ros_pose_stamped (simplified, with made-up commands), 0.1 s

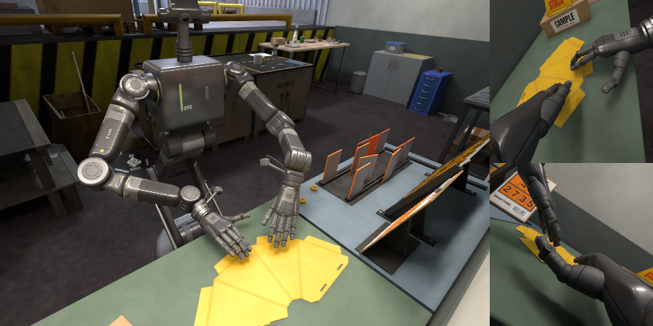R 563 -155 813, 56 17 -81, 82 5 57, 52, tips 110 51 59, 22 117 119, 4 120 123, -13 118 118, -31 110 98. L 578 2 853, -20 2 -98, -63 76 15, 29, tips 55 -104 74, 27 -143 97, 4 -153 102, -17 -145 98, -39 -120 89. Base. Camera 1018 -504 1487, -66 54 -53, 62 79 3
right_pose: {position: {x: 0.5634, y: -0.1553, z: 0.8135}, orientation: {x: 0.636, y: 0.708, z: 0.261, w: 0.159}}
right_gripper: {position: 0.0524}
right_thumb: {thumb_x: 0.1100, thumb_y: 0.0509, thumb_z: 0.0587}
right_index: {index_x: 0.0222, index_y: 0.1168, index_z: 0.1193}
right_middle: {middle_x: 0.0038, middle_y: 0.1197, middle_z: 0.1231}
right_ring: {ring_x: -0.0135, ring_y: 0.1185, ring_z: 0.1177}
right_little: {little_x: -0.0307, little_y: 0.1099, little_z: 0.0983}
left_pose: {position: {x: 0.5777, y: 0.0022, z: 0.8531}, orientation: {x: 0.341, y: -0.935, z: -0.045, w: 0.090}}
left_gripper: {position: 0.0293}
left_thumb: {thumb_x: 0.0554, thumb_y: -0.1039, thumb_z: 0.0744}
left_index: {index_x: 0.0268, index_y: -0.1431, index_z: 0.0971}
left_middle: {middle_x: 0.0041, middle_y: -0.1533, middle_z: 0.1022}
left_ring: {ring_x: -0.0174, ring_y: -0.1447, ring_z: 0.0980}
left_little: {little_x: -0.0392, little_y: -0.1203, little_z: 0.0886}
base: {forward: 0.0000, left: 0.0000, turn_left: 0.000}

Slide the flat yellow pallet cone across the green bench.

right_pose: {position: {x: 0.5634, y: -0.1554, z: 0.8135}, orientation: {x: 0.636, y: 0.708, z: 0.261, w: 0.159}}
right_gripper: {position: 0.0527}
right_thumb: {thumb_x: 0.1099, thumb_y: 0.0499, thumb_z: 0.0584}
right_index: {index_x: 0.0223, index_y: 0.1170, index_z: 0.1194}
right_middle: {middle_x: 0.0039, middle_y: 0.1198, middle_z: 0.1230}
right_ring: {ring_x: -0.0135, ring_y: 0.1177, ring_z: 0.1176}
right_little: {little_x: -0.0312, little_y: 0.1104, little_z: 0.0982}
left_pose: {position: {x: 0.5781, y: 0.0022, z: 0.8532}, orientation: {x: 0.341, y: -0.935, z: -0.045, w: 0.090}}
left_gripper: {position: 0.0298}
left_thumb: {thumb_x: 0.0554, thumb_y: -0.1040, thumb_z: 0.0746}
left_index: {index_x: 0.0269, index_y: -0.1430, index_z: 0.0969}
left_middle: {middle_x: 0.0041, middle_y: -0.1534, middle_z: 0.1021}
left_ring: {ring_x: -0.0174, ring_y: -0.1448, ring_z: 0.0979}
left_little: {little_x: -0.0400, little_y: -0.1228, little_z: 0.0853}
base: {forward: 0.0001, left: 0.0001, turn_left: 0.000}
